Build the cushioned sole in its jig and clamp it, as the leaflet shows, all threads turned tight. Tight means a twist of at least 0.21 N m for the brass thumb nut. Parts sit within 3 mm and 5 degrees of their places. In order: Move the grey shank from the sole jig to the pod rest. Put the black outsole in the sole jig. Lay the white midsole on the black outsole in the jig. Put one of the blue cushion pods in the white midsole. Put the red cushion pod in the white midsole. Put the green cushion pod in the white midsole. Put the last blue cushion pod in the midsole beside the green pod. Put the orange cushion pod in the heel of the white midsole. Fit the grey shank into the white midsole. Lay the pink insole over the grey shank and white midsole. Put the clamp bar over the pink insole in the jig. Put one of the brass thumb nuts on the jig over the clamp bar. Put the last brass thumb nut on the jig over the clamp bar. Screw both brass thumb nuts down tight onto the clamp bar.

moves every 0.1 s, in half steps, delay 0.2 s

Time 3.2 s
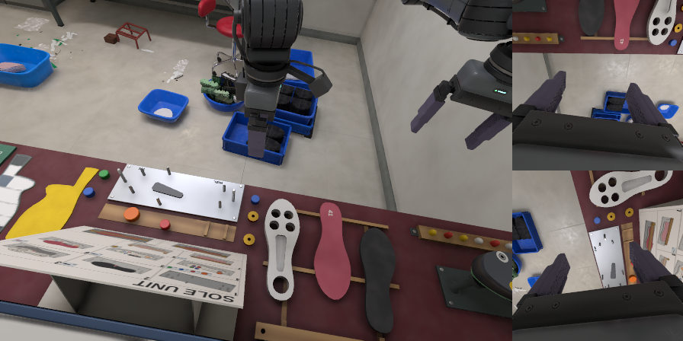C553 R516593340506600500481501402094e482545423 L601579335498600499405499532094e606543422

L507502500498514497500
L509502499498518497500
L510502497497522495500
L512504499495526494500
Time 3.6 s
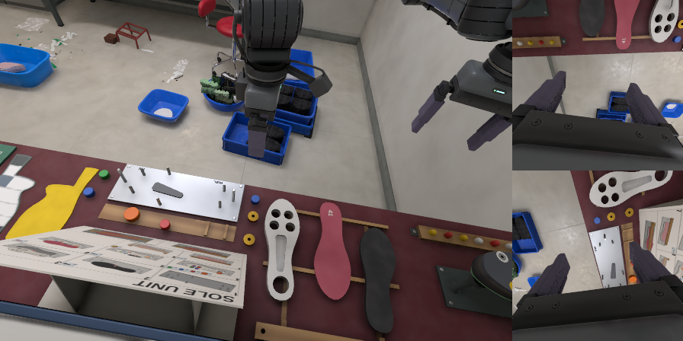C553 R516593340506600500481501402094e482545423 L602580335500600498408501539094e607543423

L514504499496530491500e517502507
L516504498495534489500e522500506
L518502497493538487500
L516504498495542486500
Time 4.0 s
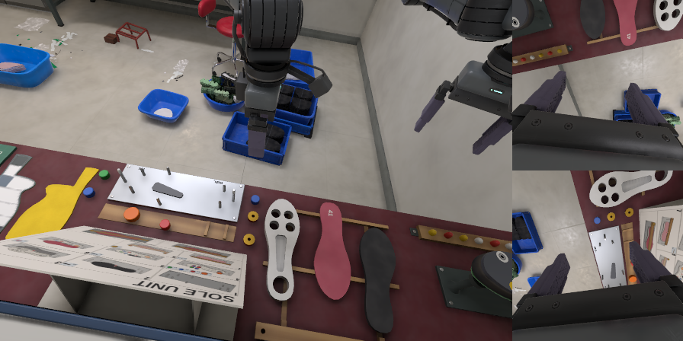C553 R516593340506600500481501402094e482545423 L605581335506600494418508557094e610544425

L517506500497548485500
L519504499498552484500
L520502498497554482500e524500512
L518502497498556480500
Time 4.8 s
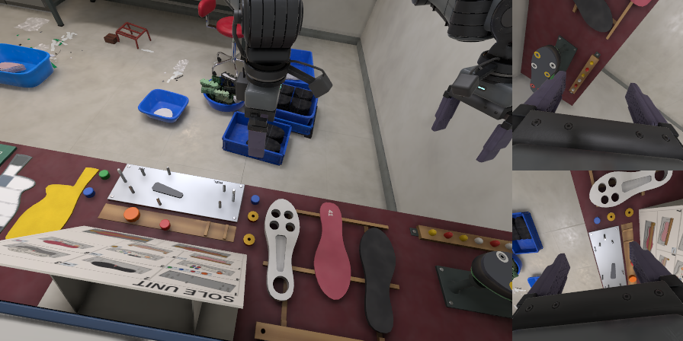C553 R516593340506600500481502402094e482545423 L614582334522595478495524597094e619545433

L512504503505570472500e524500520
L510502503507574468500e526498523
L508504504508576467500e529498526
L506504505509576464500e527498527
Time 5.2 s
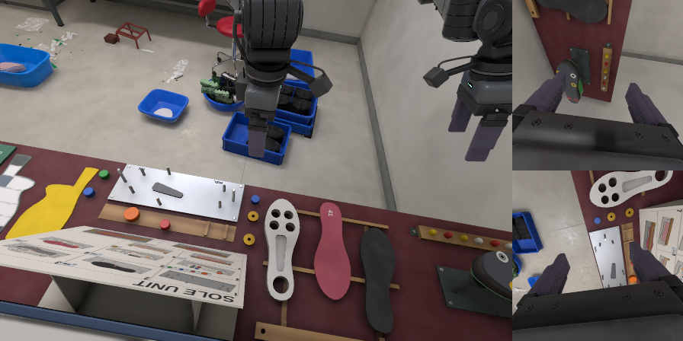C553 R516593340506600500481501402094e482545423 L616583334527591468544518588094e625545438

L503504508510576463500e529496526
L499504508512578462500e529494526
L495504511511578460500e528494529
L493504515512578459500e527494530
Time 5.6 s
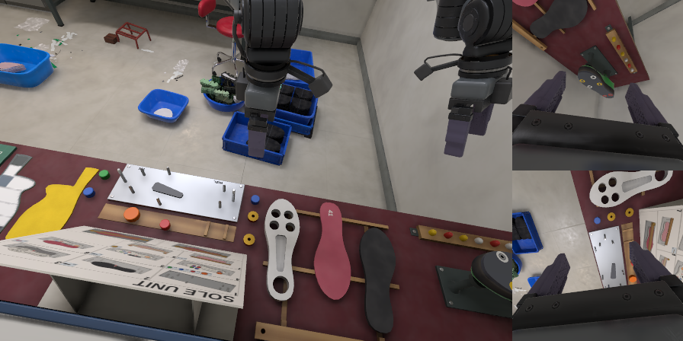C553 R516593340506600500481501402094e482545423 L617584336530586458587493548094e631544444

L492506516513578456500e527492530
L489506515513578456500e528490529
L487506519513578456500e528490532
L484508522512578455500e528490532
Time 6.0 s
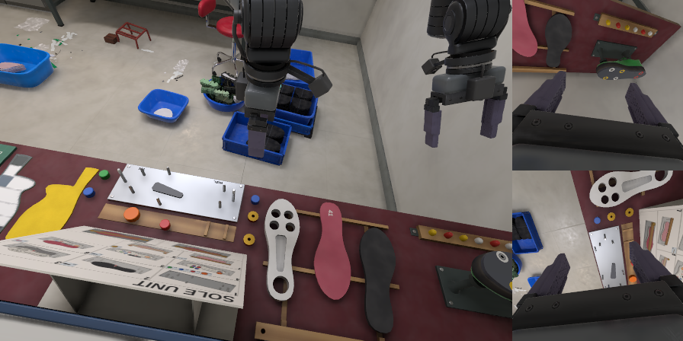C553 R516593340506600500481501402094e482545423 L615585339529580448592461490094e637542450

L480508524510576456500e527488530
L480508527509574454500e525488531
L479508530509574454500e524486530
L476510532509572454500e524486530
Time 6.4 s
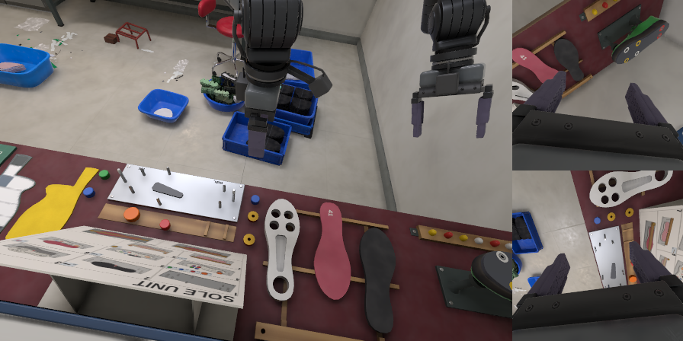C553 R516593340506600500481502402094e482545423 L612586344522576439552438441094e643539457

L476508532507570455500e523484528
L476508535507568458500e521484529
L477508536505566459500e521484529
L475508537504564460500e521484526
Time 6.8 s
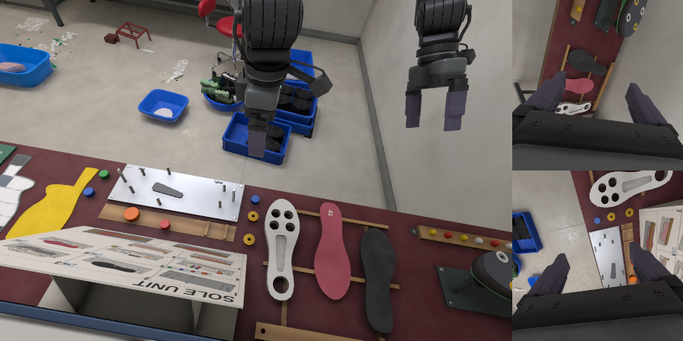C553 R516593340506600500481501402094e482545423 L606588351513574434491435425094e648536463

L475506537502562462500e520482525
L475506537500560463500e517482524
L475506537499558464500e517482524
L475504537498554467500e516482523
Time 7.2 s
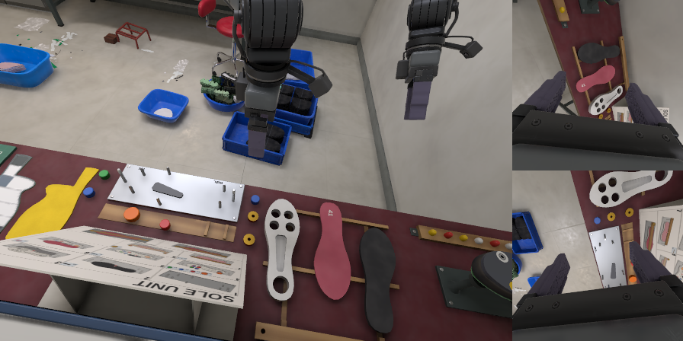C553 R516593340506600500481501402094e482545423 L601590359503573432439447441094e653532469

L478504538498550470500e515482521
L480504537497548472500e515484521
L480504537496546474500e514484519
L480502534495542476500e512484516
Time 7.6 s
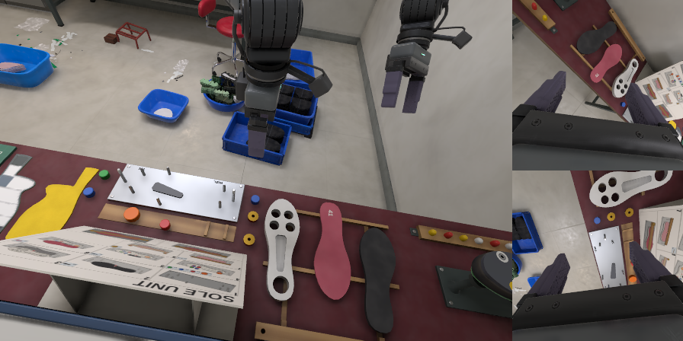C553 R516593340506600500481501402094e482545423 L596591368493572431410466473094e656528473

L482502530496538478500e510486515
L484500529496534481500e509488513
L485498528496532484500e509488513
L488500524496528484500
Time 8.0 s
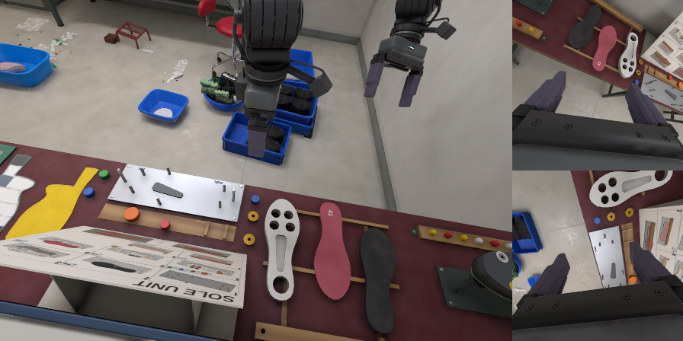C553 R516593340506600500481501402094e482545423 L592591375485572433402483503094e659525477

L490500520495524486500
L488498518496520491500
L492500516497516492500
L494500512497514492500
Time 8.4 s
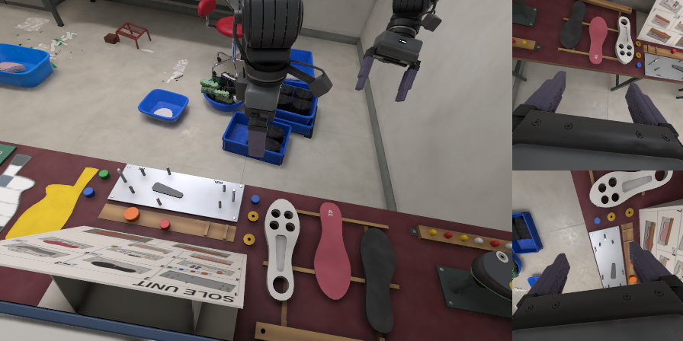C553 R516593340506600500481501402094e482545423 L589591380480572434403494524094e660523479

L496500508498510494500
L499500506500506497500
L500500503
hold
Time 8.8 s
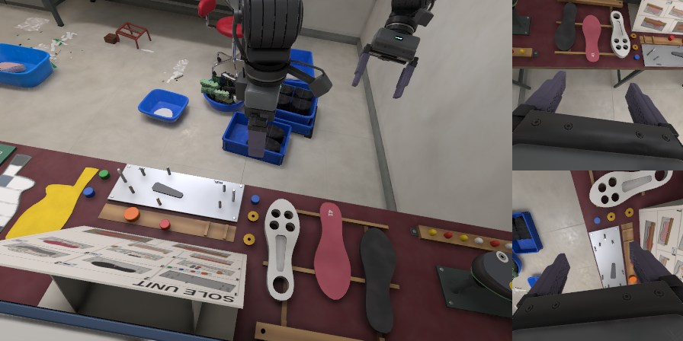C553 R516593340506600500481501402094e482545423 L588591383477572435406500533094e661522479

hold
hold
R502500499500498500500
R502500496497494500500
R503500490494488502500
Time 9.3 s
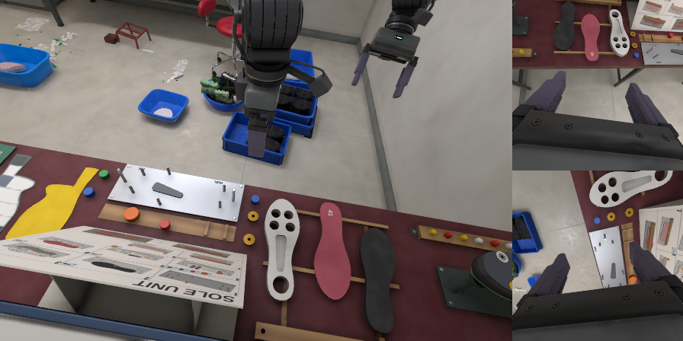C553 R516593340506600500482501402094e482545423 L588591383477572435406500533094e661522479

R505502487492480503500e485500489
R508502480490474503500e482500486
R512502476487468502500e481500484
R513502473484460504500e476502480
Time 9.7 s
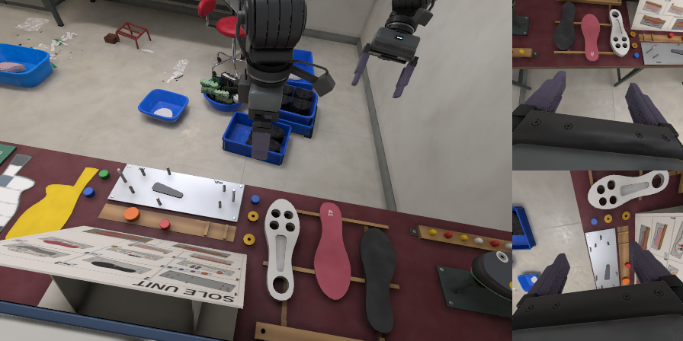C553 R517593337505600496493497400094e479545421 L588591383477572435406500533094e661522479

R516502471483454507500e474502477
R517502468481450508500e471500474
R520502466478444511500e469498473 L500500500
R521502468477438512500e465496471
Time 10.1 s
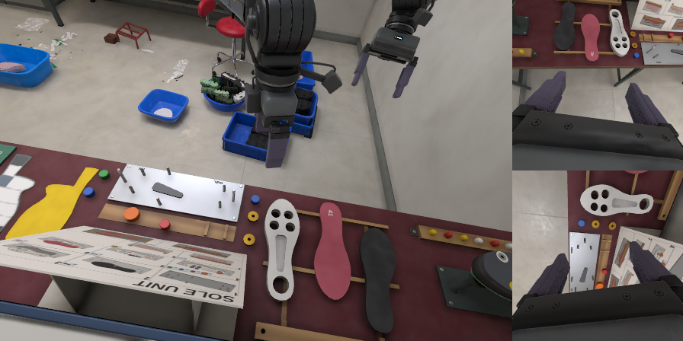C553 R521593330504599484530483406094e473546416 L588591383477572435406500533094e661522479

R525502470476434515500
R528502470474430519500
R526504471474424521500e460492462
R526504474473420524500e469492468
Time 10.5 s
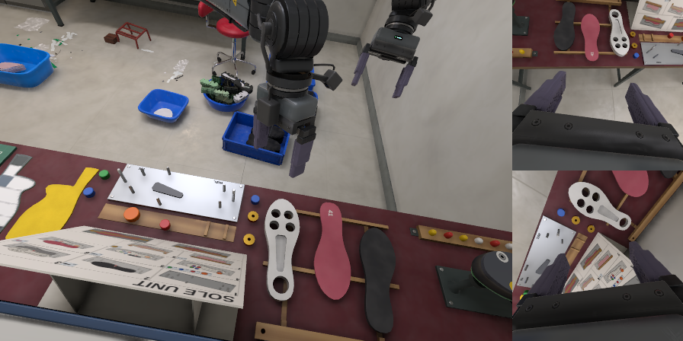C553 R526594324504595470568475432094e463544407 L588591383477572435406500533094e661522479

R530506481473418527500e463486462
R524508483469414532500e456480455
R522510489468412535500e455478454
R520512498468412538500e453474452
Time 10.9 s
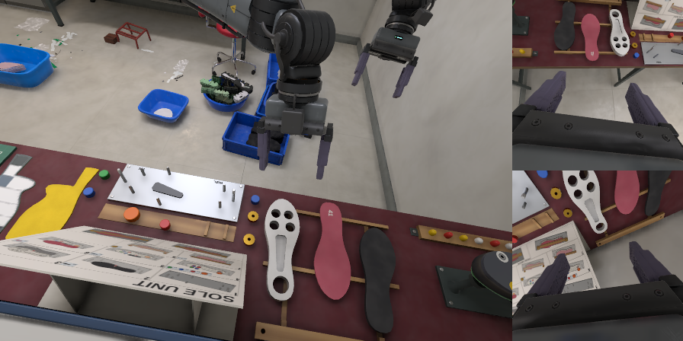C553 R532595319510588454598484490094e455541398 L588591383477572435406500533094e661522479

R514516499466412539500e453470452
R508518504466410542500e455464451
R501520512465410544500e455460448
R493522515464410546500e457456447
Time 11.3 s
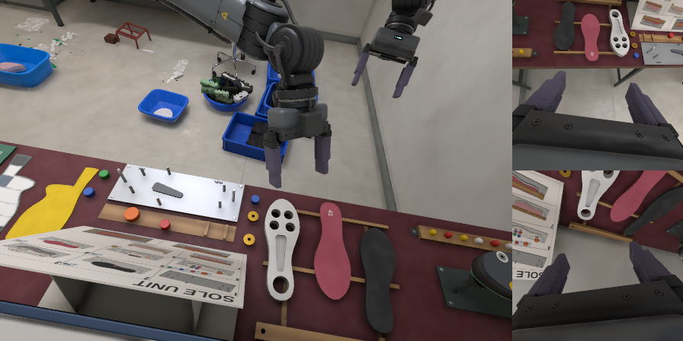C553 R535598318521579443582518555094e445534387 L588591383477572435406500533094e661522479

R484524519462410547500e458454449
R475526523462412547500e461450449
R465526527462414547500e464446450
R455524527462416547500e468442452
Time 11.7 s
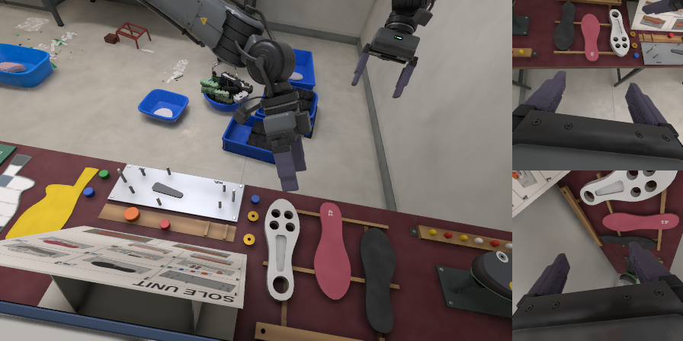C553 R533603322535572440518558580094e436524375 L588591383477572435406500533094e661522479

R447522526461418545500e470440455
R438520527462420542500e474440457
R429518529462420542500e475438459
R425514526465424540500e478436462
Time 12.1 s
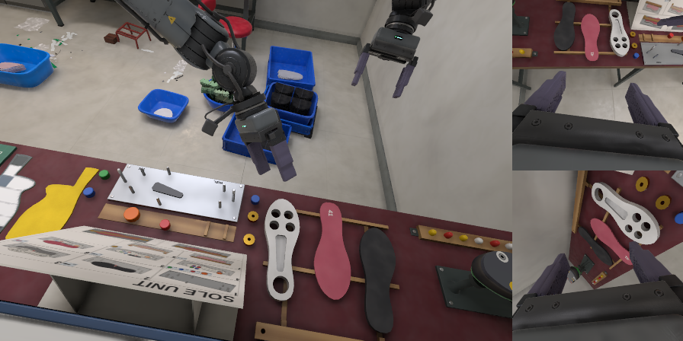C553 R523608328547570446450572549094e429511365 L588591383477572435406500533094e661522479

R420510526465428537500e483438466
R417504525467430536500e485438469
R413500523469434532500e487438472
R414496520472438530500e490440475
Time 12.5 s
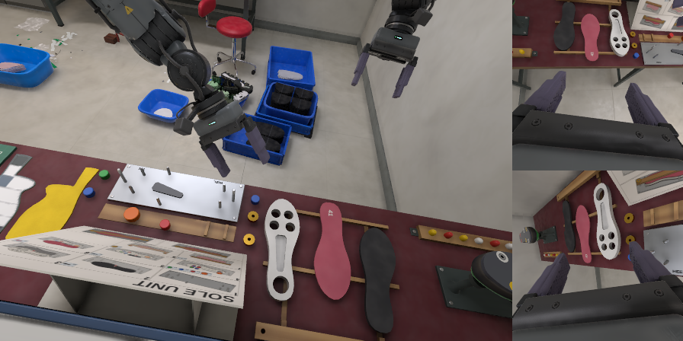C553 R505611334555571456418557490094e425497357 L588591383477572435406500533094e661522479

R415492519474440526500e494444477
R417488518476444525500
R420484516478448521500
R426484516481454518500
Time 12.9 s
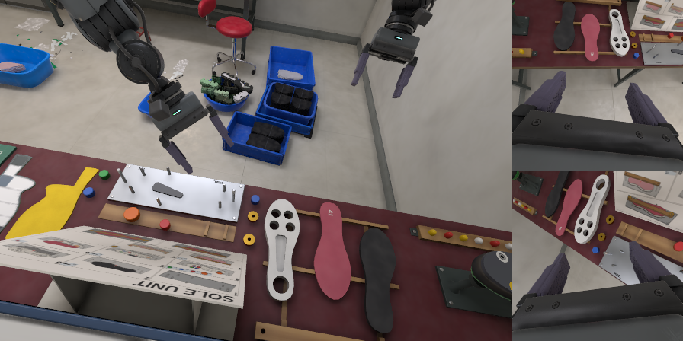C553 R486610338557575467425532442094e423485352 L588591383477572435406500533094e661522479

R432482512483458517500
R438482510486462515500
R445482510488468511500
R453482509490472510500
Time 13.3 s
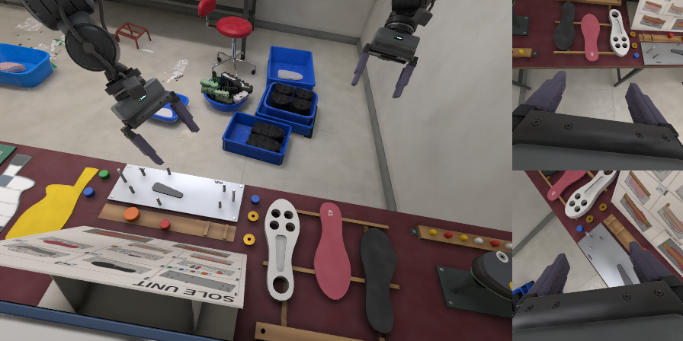C553 R470606341556579476447512416094e423475350 L588591383477572435406500533094e661522479

R461486508491478509500
R471488504494484505500
R481492504495488503500
R487494502497492502500
